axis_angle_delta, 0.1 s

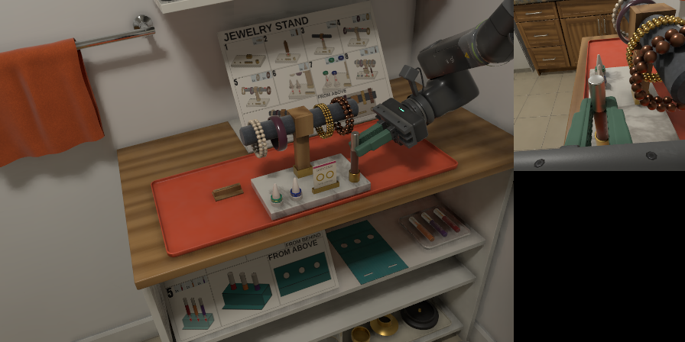R 437 278 102, -44 84 -32, 89 46 0, 14. Base. Camera -316 320 569, 81 18 -56, 15 -98 -11

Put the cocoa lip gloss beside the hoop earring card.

position: 0.0 0.0 -0.5; gripper: 0.8
base: 0.0 0.0 0.0
